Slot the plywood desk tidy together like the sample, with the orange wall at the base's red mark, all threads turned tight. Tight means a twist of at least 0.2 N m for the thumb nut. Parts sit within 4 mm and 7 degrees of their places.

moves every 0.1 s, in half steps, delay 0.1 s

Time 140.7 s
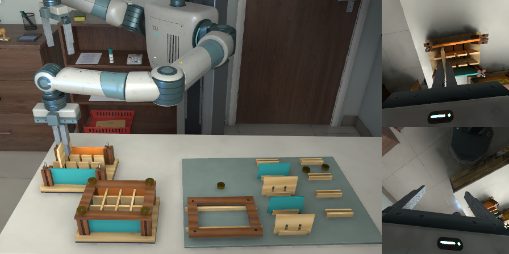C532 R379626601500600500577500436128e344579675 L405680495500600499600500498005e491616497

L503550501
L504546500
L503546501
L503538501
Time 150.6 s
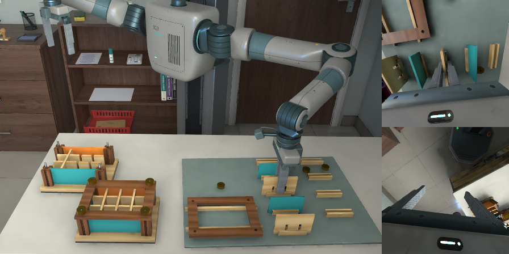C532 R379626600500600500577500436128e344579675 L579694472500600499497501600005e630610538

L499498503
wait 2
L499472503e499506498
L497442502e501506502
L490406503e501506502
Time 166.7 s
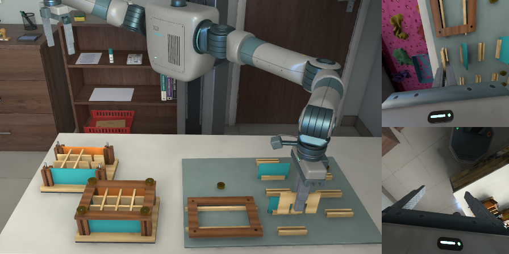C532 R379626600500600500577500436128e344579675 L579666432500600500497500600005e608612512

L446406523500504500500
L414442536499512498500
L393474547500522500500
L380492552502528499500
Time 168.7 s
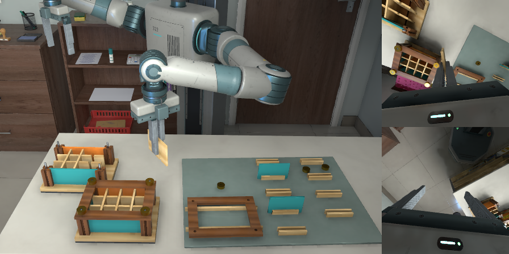C532 R379626600500600500577500436128e344579675 L475657474501600500588499547005e559608488

L375502553500542500500
L377498552499540503500
L377498552499538503500
L377498552501538502500
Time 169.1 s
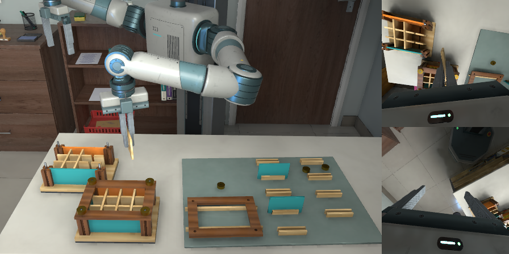C532 R379626600500600500577500436128e344579675 L453657483501600500597500523005e538608486

L377498552500536500500
L379500551500534500500
L386500548498530501500
L411498538499522503500
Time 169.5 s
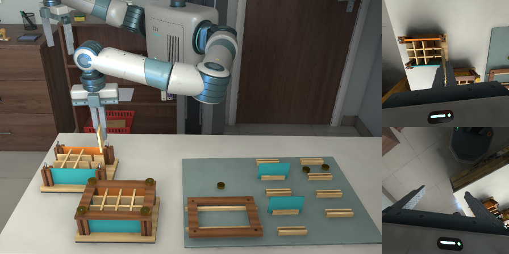C532 R379626601500600500577500436128e344579675 L431657492501600500600499503005e516607488

L439498528499516503500
L469498514
hold
hold
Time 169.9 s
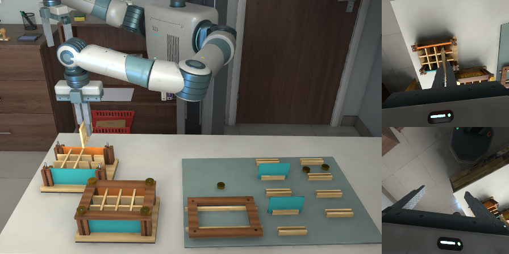C532 R379626601500600500577500436128e344579675 L425657495500600500600500498005e509607490

L503498501
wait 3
L504498500
L507498500
hold
hold
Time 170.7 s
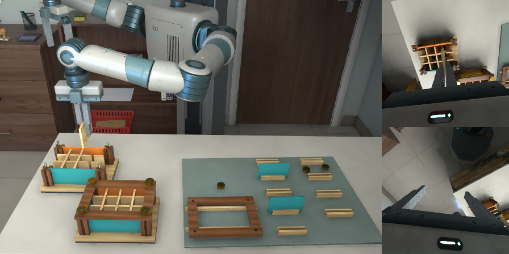C532 R379626601500600500577500436128e344579675 L426657495500600500600500498005e509607490

hold
hold
L503512501
L503528501
L503552501498500501500
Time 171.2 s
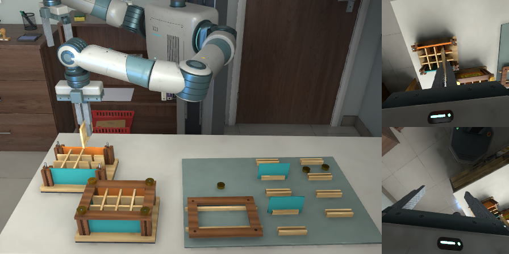C532 R379626601500600500577500436128e344579675 L426658495500600500600500498005e509608490

L501570502
L501580502
L501584502
L503582501
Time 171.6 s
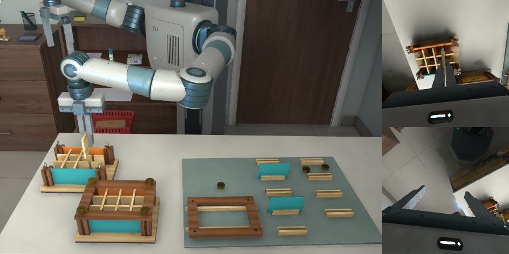C532 R379626601500600500577500436128e344579675 L426671495500600499600500498005e510616489

L503580501
L503564501
L503552501
L503546501
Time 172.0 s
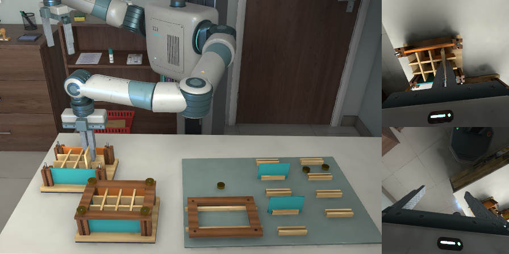C532 R379626601500600500577500436128e344579675 L426685495500600499600500498005e511622490

L503546501
L503536501
L503524501
L503514501
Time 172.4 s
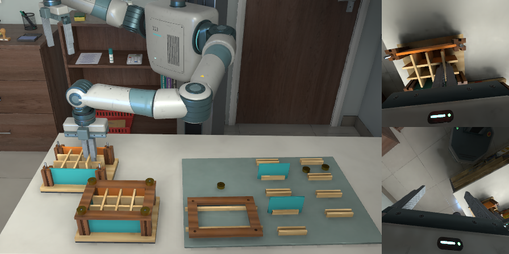C532 R379626601500600500577500436128e344579675 L426691495500600499600500498005e511625490

L503510501
hold
hold
hold
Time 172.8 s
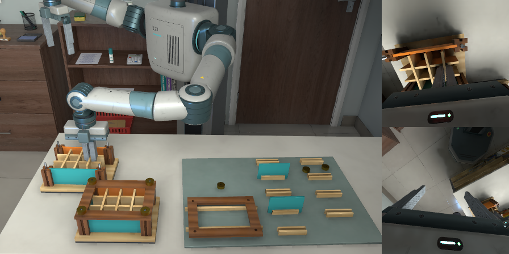C532 R379626601500600500577500436128e344579675 L426692495500600499600500498005e511626490

hold
L503504501
L503508501
L503512501
L503514501
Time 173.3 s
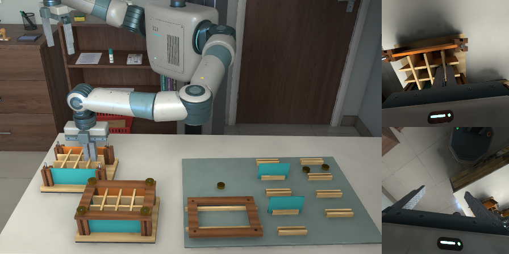C532 R379626601500600500577500436128e344579675 L426693495500600499600500498005e511627490

L504512502
L504508502
hold
hold
L503498501500500500500
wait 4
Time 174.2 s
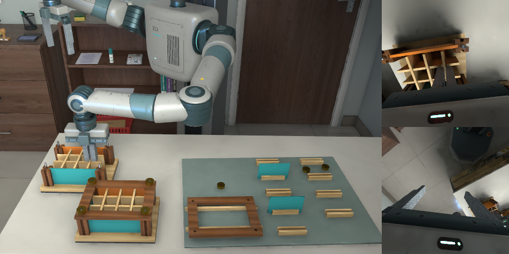C532 R379626601500600500577500436128e344579675 L426694495500600499600500498005e511627490

hold
hold
hold
L503498501500500500513
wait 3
L501494502
L501476502
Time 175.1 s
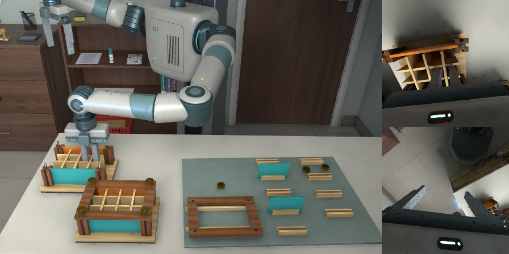C532 R379626601500600500577500436128e344579675 L426694495500600499600500498018e511627490

L501450502
L505414501
L514390501
L548394501502494499500
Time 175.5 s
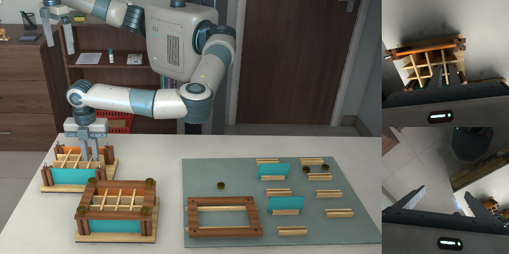C532 R379626601500600500577500436128e344579675 L426684495499600499600501498018e512621489

L584418500502488499500
L614450498502480499500
L630474498500472500508
L634488498500466500500
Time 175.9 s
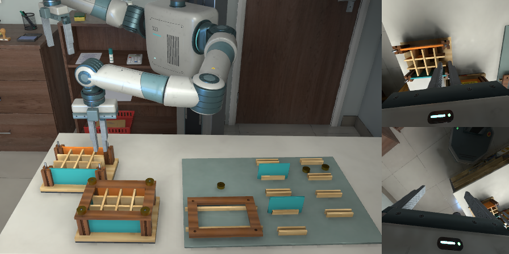C532 R379626601500600500577500436128e344579675 L440671494500600499600500506023e528616486

L635496499502460499500
L634500500502458499500
L634500500502456499500
L631500500502456499500
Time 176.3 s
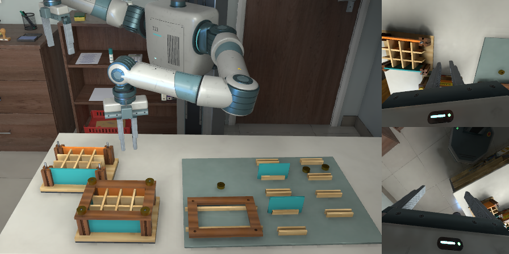C532 R379626601500600500577500436128e344579675 L467670494499600499594501533026e551616487

L627500500502454499500
L624500499501454497500
L622498500501456497500e615490535
L622498500502456499500
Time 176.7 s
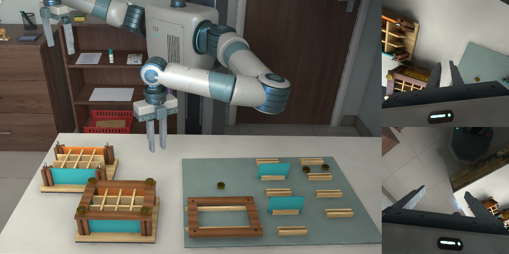C532 R379626600500600500577500436128e344579675 L489670493500600499582501558026e573616492

L622498500502456499500
L624498499502454499500
L624498499500456500500
L627498500500456500500
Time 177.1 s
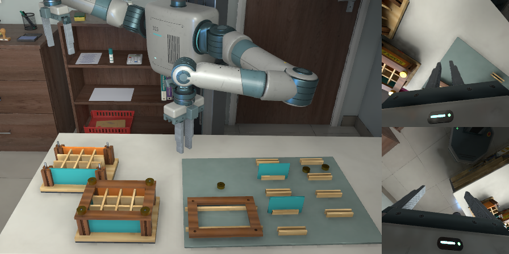C532 R379626600500600500577500436128e344579675 L511670493500600500562500578026e595614502

L629500501499456498500
L632500501501458497500
L634504500502460499500
L634506500502462499500
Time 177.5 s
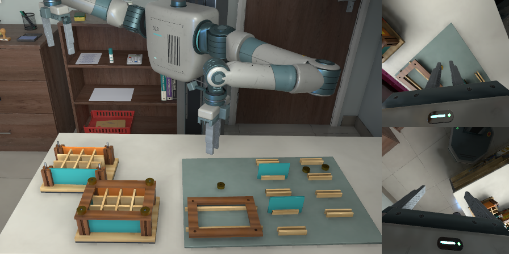C532 R379626600500600500577500436128e344579675 L531671493500600500543500590026e615612518

L634510500500464500500
L632512501499464498500e577492603
L629516501499462498500
L627520500499460498500
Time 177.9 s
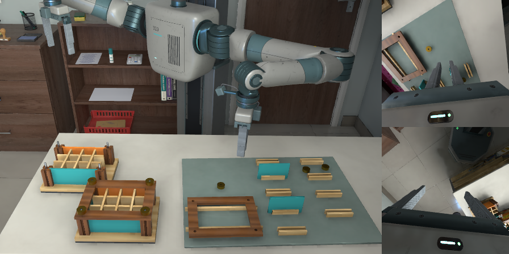C532 R379626600500600500577500436128e344580675 L558673492500600500518500598026e630610537

L619522500500462500500
L597520502500470500500
L569514502499480498500
L538506500499490498500
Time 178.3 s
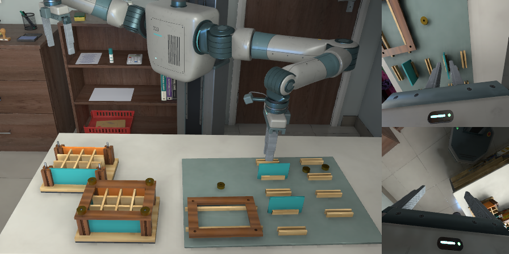C532 R379626600500600500577500436128e344580675 L576677492500600500498500600026e637608551

hold
hold
hold
hold
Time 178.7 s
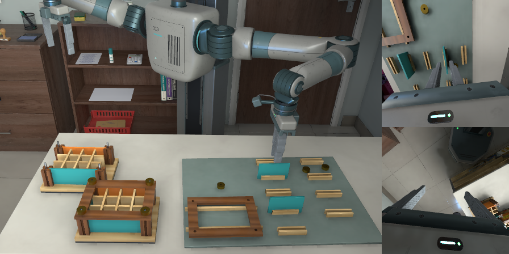C532 R379626600500600500577500436128e344580675 L578678492500600500497500600026e637608553

hold
L498498504
L496498505
hold
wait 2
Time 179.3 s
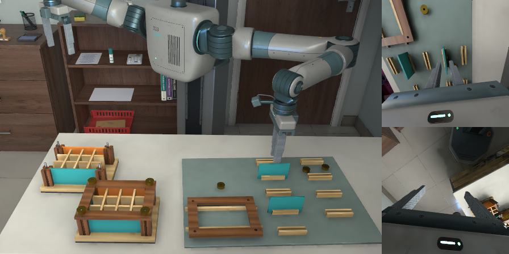C532 R379626600500600500577500436128e344580675 L577678492500600500497500600026e637608552

L501518502500498500500e497506495
L501540502e501510497
L502558503
L499564503
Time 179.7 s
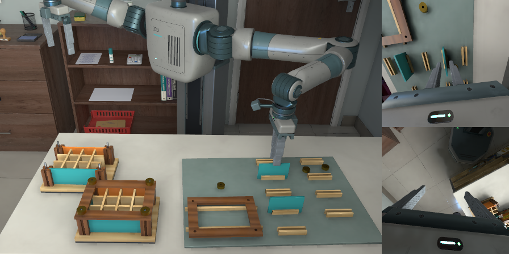C532 R379626600500600500577500436128e344579675 L578685492500600500496500600026e637609552

L500562504
L499552503
L501532502
hold
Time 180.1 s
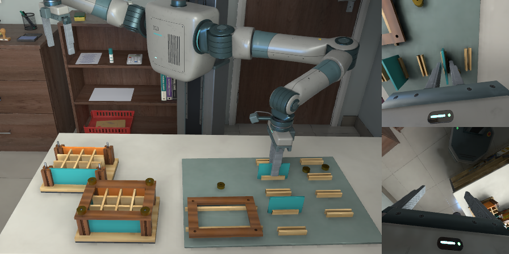C532 R379626600500600500577500436128e344579675 L578693492501600500496500600026e637609551

hold
L499496503500500500474
hold
hold
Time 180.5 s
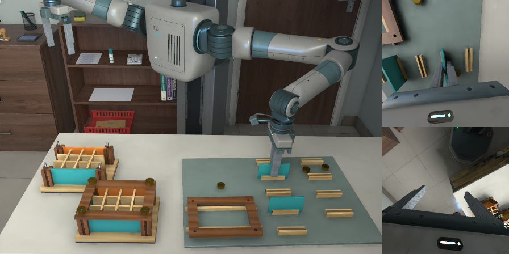C532 R379626600500600500577500436128e344579675 L578694492501600500496500600005e637609551

hold
hold
hold
L499470503
L501440502
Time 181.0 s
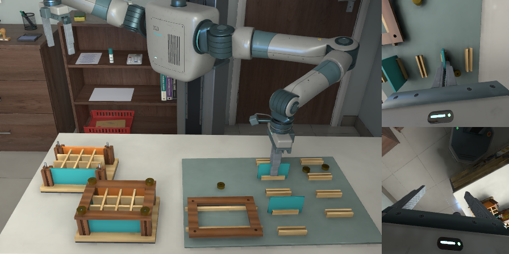C532 R379626600500600500577500436128e344579675 L578693492500600501496500600005e637608551

L501404502e503500510
L501380502e505504509
L499366503500500500500e499506498
L492366502e492500484
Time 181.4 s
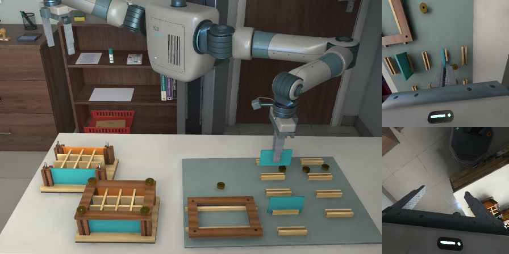C532 R379626600500600500577500436128e344579675 L578671492500600500496500600005e638609553

L462394502500498500500e481502458
L425424504500494500500
L392458503502488499500
L373482503502480499500
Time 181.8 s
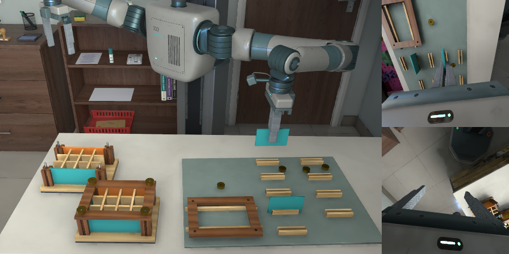C532 R379626600500600500577500436128e344580675 L564658492501600500491500600005e633609543

L364496503500474500500
L362500504498472501500
L363500506499470503500
L363498506501468502500
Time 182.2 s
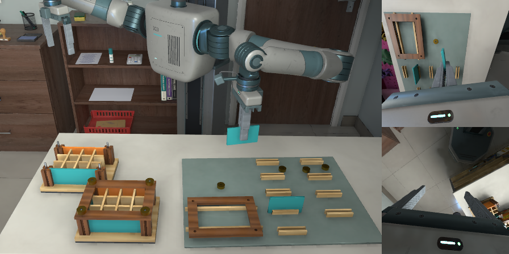C532 R379626600500600500577500436128e344579675 L540658493501600500474500596005e619611523

L363498506501466502500
Re499502498 L364498503500466500500e385510399
L364500503498464501500
L364498503498464501500
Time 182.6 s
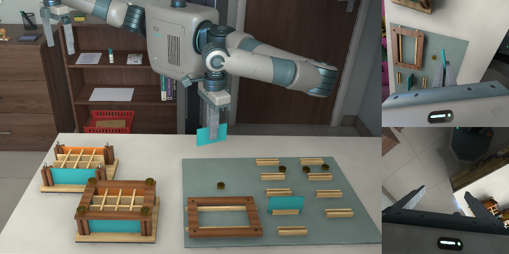C532 R379626600500600500577500436128e344580675 L515658493501600500454500589005e599613505

L363498506498462501500
L363498506499462503500
L364498503499462503500
Re499502498 L364500503499462503500e369488454
